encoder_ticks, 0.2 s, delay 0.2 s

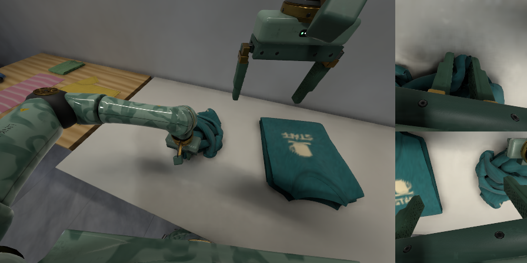R joints 137 33 -96 110 -93 114 -141, 396 -112 329, 0 0 -100, 0 100 0, 110. L joints 89 26 -100 111 105 -96 103, 413 77 13, 0 1 -100, 22 97 1, 21. Torso joints 279. Base. Camera 165 6 488, 62 5 -78, 8 -100 0
3611,2418,956,3294,987,3347,439,110,3066,2348,907,3312,3239,951,3223,21,279,0,0,2048

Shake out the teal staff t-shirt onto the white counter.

3611,2418,956,3293,987,3348,439,110,3061,2352,908,3313,3234,956,3218,13,279,0,0,2048
